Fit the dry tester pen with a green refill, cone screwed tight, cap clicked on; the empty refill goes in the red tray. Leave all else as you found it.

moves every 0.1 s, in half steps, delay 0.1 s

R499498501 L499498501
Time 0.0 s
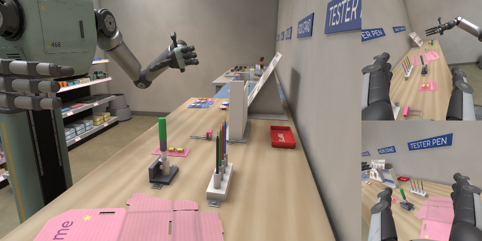C516 R447514358597508525524506403126t500425645i523574647m500574647r477574647e333545387 L489515480485508401406529517126t500576645i523426647m500426647r477426647e446542593

R499492501 L499492501
R499478501e501482499 L499480501e501482499
R499462501e500464500 L499464501e500464500
R497454503e500456500 L497454503e500456500
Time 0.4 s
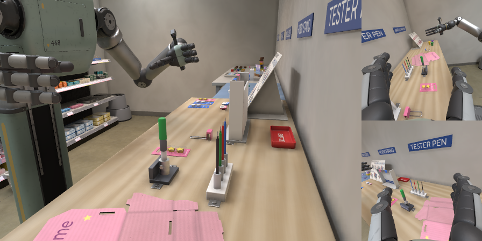C516 R447511358597508525524506403126t500425645i523574647m500574647r477574647e333543387 L489512480485508401406529517126t500576645i523426647m500426647r477426647e446541593

R497456503e501458499 L497456503e503458500
R499460501e500460500 L499460501e500460500
R500474500e500470503 L499474501e497470500
hold
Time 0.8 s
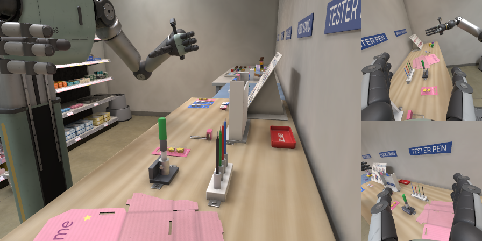C516 R447502358597508525524506403126t500425645i523574647m500574647r477574647e333534386 L489503480485508401406529517126t500576645i523426647m500426647r477426647e446531593

hold
hold
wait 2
Li500499500r500499500
Li500492496r500492496
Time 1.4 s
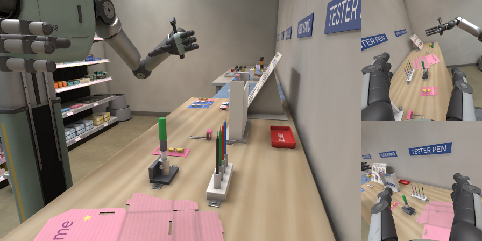C516 R447502358597508525524506403126t500425645i523574647m500574647r477574647e333532387 L489503480485508401406529517126t500576645i523426647m500426647r477426647e446530593

Li500484492r500484492
Li500481489r500481489
Li500485491r500485491
Li500487491r500487491
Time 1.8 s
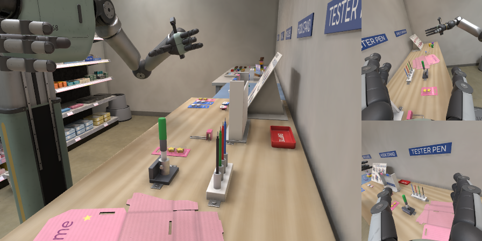C516 R447502358597508525524506403126t500425645i523574647m500574647r477574647e333532387 L489503480485508401406529517126t500576645i523409638m500426647r477409638e446530593

Li500490493r500490493
hold
hold
Ri500502499r500502499 Li500498498r500498498
Ri500509496r500509496
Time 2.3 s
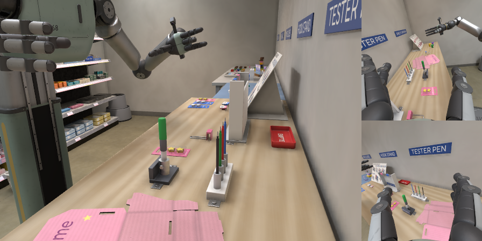C516 R447502358597508525524506403126t500425645i523574647m500574647r477574647e333532387 L489503480485508401406529517126t500576645i523399631m500426647r477399631e446530593

Ri500514493r500514493
Ri500522487r500522487
hold
Ri500513491r500513491
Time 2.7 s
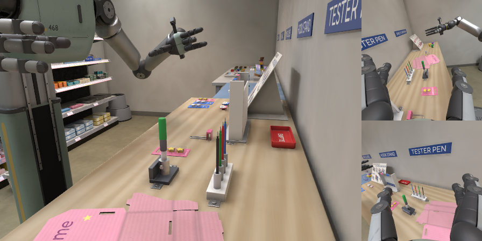C516 R447501358597508525524506403126t500425645i523591638m500574647r477591638e333532387 L489503480485508401406529517126t500576645i523399631m500426647r477399631e446530593

Ri500508493r500508493
hold
Rr500503497
R501500501499498501500t500503500i500502499m500497500 L499500496t500497500i500498498m500503500r500498498
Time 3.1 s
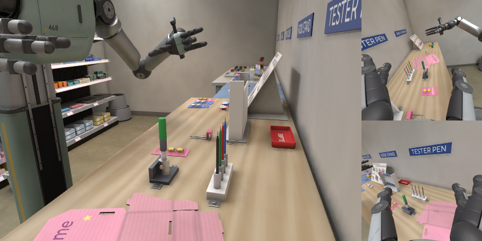C516 R447501358597508525524506403126t500424645i523601630m500574647r477601630e333532387 L489503480485508401406529517126t500576645i523399631m500426647r477399631e446530593

R509506497497498506500t500507500m500494500 L501504483501498501500t500494500m500507500
R520514495493494513500t500509500m500491500 L504510463507494504500t500491500m500509500
R533524491488490519500t500510500m500490500 L505516438511490506500t500489500m500510500
R541530488485488525500t500510500m500490500 L504522417514486509500t500490500m500510500
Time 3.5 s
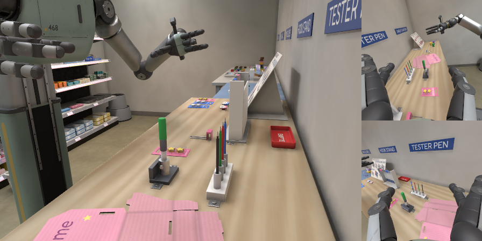C516 R451504357595515528528503404116t500432645i523603629m500566647r477602629e334529383 L490504474488511401405526515116t500568645i523400631m500434647r477400631e448531590

R544530486484488529500t500508500m500489500 L504526405518482510500t500492500m500511500
R544528489484486529500t500507499m500489499 L503530401518480510500t500494500m500511500
R544528491484484529500t500506499m500489499 L501530402518478510500t500494500m500511500
R543526493484484529500t500506500m500490500 L498530411517480512500t500494499m500511500
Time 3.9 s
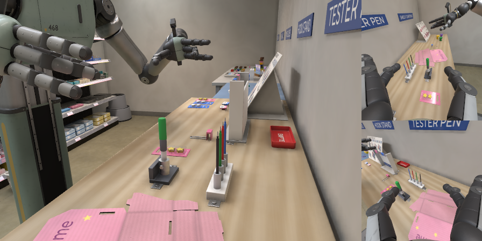C516 R461512354586538535538499407093t500442645i523603629m500552647r477602629e339514366 L491511452500522403402517504094t500559646i523400631m500447647r477400631e455534577

R534520493486486526500t500507500m500489500 L497526426515482510500t500493499m500511500
R527518494488488522500t500508500m500489500 L495524439514482509500t500492499m500511500
R526518495488488519500t500509500m500488500 L493522443513482507500t500492500m500510500
R527516497489488521500t500509499m500488500 L492524445511484506500t500491500m500505500
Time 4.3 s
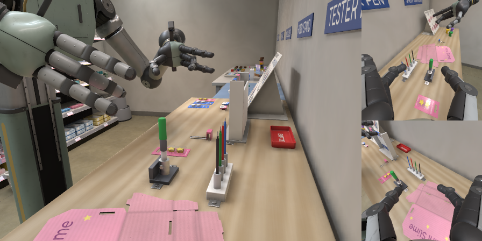C516 R468518352572557539548498412073t500449645i523603629m500539646r477602629e350496354 L491517436511533406401510492073t500551645i523400631m500460647r477400631e460537561

R528514498488486522500t500509500m500488500 L492524445511484506500t500491500m500504500
R530514499488486522500t500509500m500495500e590466487 L490524443511482509500t500491500
R528512501489486521500t500509500m500495500e572450489 L486534433514474512500t500491500
R523508501490488518500t500510500e560442490 L478544419518468513500t500494499i500498498m500511498r500498498
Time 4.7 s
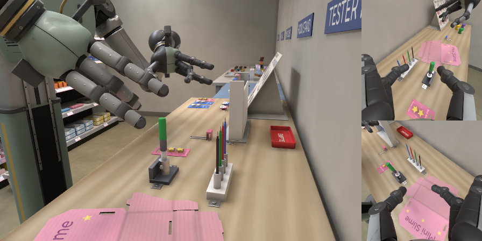C516 R474522351557571541557501418053t500458645i523603629m500529647r477602629e367490351 L490523423521542412402505479059t500542645i523400631m500465647r477400631e461539547

R511504500494494511500t500511500e537462495 L468546420519464512500t500500499m500501500
Rt500502499m500496499 L464544430518464510500t500498500
Rt500512497i500498502m500480494r500499501 L470536451514472509500t500498500i500496496r500496496
Rt500502500i500499500m500501500r500501500 L481524474508480506500i500496496r500496496
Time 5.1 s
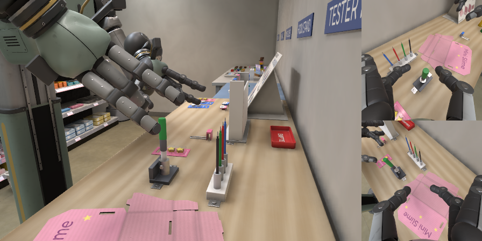C516 R477523350551576540561502420040t500467645i523603629m500524646r477602629e374482349 L484533406537556426411500455053t500538645i523401632m500468647r477401632e456541529

Rt500504501 L492512491504488502500
Rt500501501i500502498m500510503 L497504500
Ri500502498r500499501
hold
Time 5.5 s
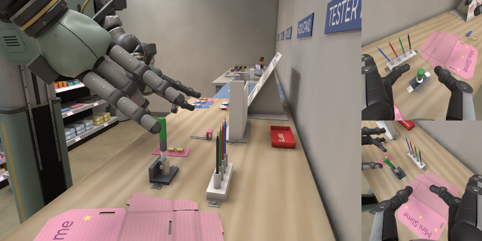C516 R477523350551576540561502420036t500471645i523599632m500525646r477603628e374482349 L482536404542559431414500449052t500536645i523400632m500467647r477400632e458539525

hold
hold
Ri500503498
hold
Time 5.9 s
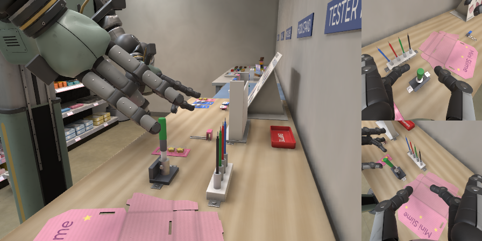C516 R477523350551576540560502420036t500472645i523598633m500526647r477603629e374482349 L482536403541559431414500449052t500536645i523400632m500467647r477400632e458539525

Ri500504496
hold
hold
hold
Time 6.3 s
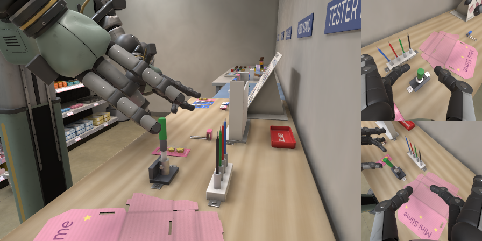C516 R477523350551576540560502420036t500472645i523602630m500526647r477603629e374482349 L482536403541559431414500449052t500536645i523400632m500467647r477400632e458539525

hold
R497496506 L498496504
L497496506
R497496506
R498496504
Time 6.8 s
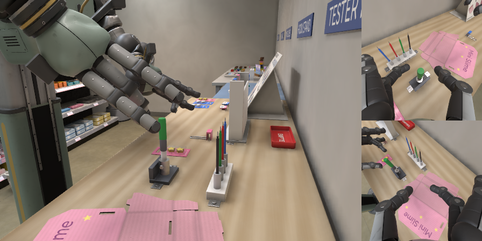C516 R477523351551576540560502420036t500472645i523602629m500526647r477603629e374482349 L482536404541559430414500449052t500536645i523400632m500467647r477400632e458539526

hold
Li500497497m500501500r500497497
L500504503t500496500m500505500
L500510503t500495500
L501522501m500506500
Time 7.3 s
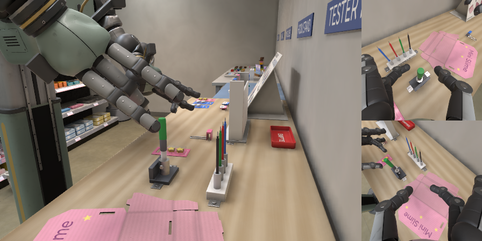C516 R477523351551576540560502420036t500472645i523602629m500526647r477603629e374482349 L482536404541559431414500449050t500536645i523401632m500468647r477401632e458539526

L501532501t500495500m500506500e524488516
L501528501t500495500m500506500
L501520501t500495500m500506500
L500512503t500495500m500506500
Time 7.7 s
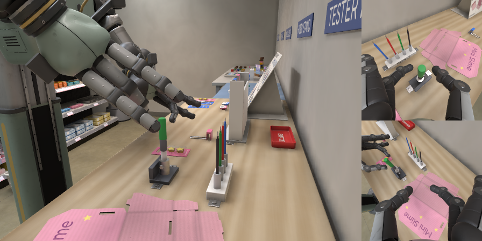C516 R477523351551576540560502420036t500472645i523602629m500526647r477603629e374482349 L483542403541559431414500449038t500531645i523401632m500475647r477401632e462537529

Lt500495500m500506500
Lt500495500m500506500
Lt500496500m500506500
Lt500496500m500506500
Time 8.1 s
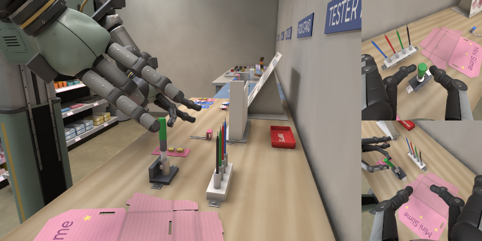C516 R477523351551576540561502420036t500472645i523602629m500526647r477603629e374482349 L483544403541559430414500449026t500525645i523401632m500482647r477401632e463537530

Lt500496500m500506499
Lt500496500m500503499
Lt500496500m500500499
Lt500496500
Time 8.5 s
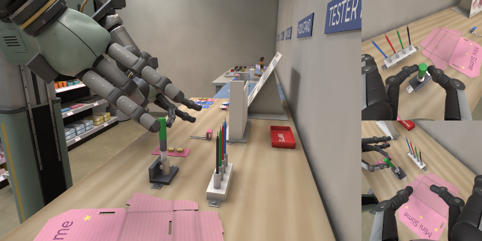C516 R477523351551576540560502420036t500472645i523602629m500526647r477603629e374482349 L483544404541559431414500449017t500520645i523401632m500486647r477401632e463537530

Lt500496500
L499494501t500499500m500504499
L499490501t500486494i500499499m500525488r500499499
L499484501t500474486i500502501m500541473r500502501
L497478503t500467480i500505504m500547463r500505504
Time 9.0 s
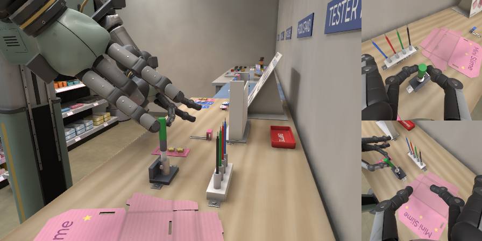C516 R477523351551576540560502420036t500472645i523602629m500526647r477603629e374482349 L483544403541559431414500449012t500517644i523402633m500487646r477402633e462537529

L497468503497502500500i500505504m500546464r500505504
L496468504t500467480i500504503r500504503
R498498513497498503500 L497460503t500468481
R502500526491496505500e510488499 L500444503i500502502r500502502
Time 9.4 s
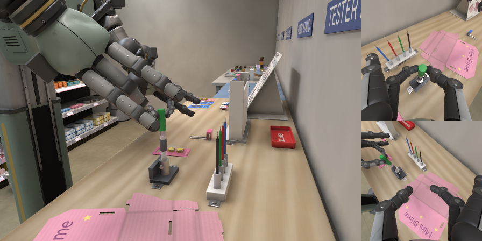C516 R476523351551576540561502420036t500472645i523602629m500526647r477603629e374482349 L483537403541558430414500450010t500516644i523409638m500488646r477409638e460538527

R506502547486494511500e514474498 L510452510500498500500
R508504570480492516500e533472500 L522468518500494500500
R512510588475490520500e548472504 L543490528500492500500
R511514594474488522500e561460506 L564508539500490500500
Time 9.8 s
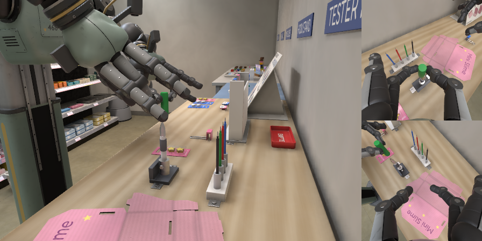C516 R478524362541585533565498424036t500472645i523602629m500526647r477603629e377478349 L486528405543558431415500447010t500516644i523412641m500488646r477412641e453540521

R511518591474486522500e570450511 L578528548500486500500
R512524588475486523500e580444521 L579536549500486500500
R510530589477488525500e591444530 L579546549500486500500
R509534591477488525500e601446543 L578554548500486500500
